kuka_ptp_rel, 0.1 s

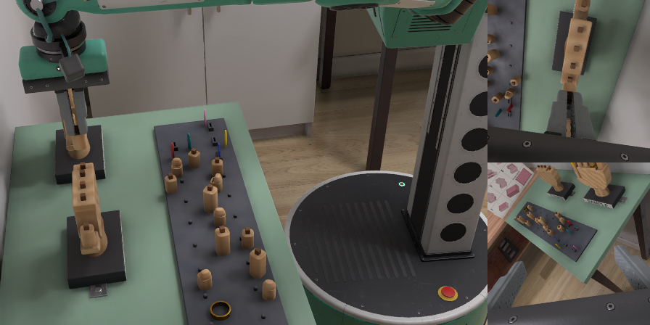R joints 89 44 -74 134 -104 50 -125, 457 8 261, 31 77 -55, 75 -56 -36, 110. L joints -53 134 44 70 119 -83 -73, 677 475 211, 0 -1 -100, 99 10 0, 6. Torso joints 548. Base. Camera 515 1314 787, -7 -78 -62, -100 9 0

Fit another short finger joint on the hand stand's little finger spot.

L: GRIP(0.0)
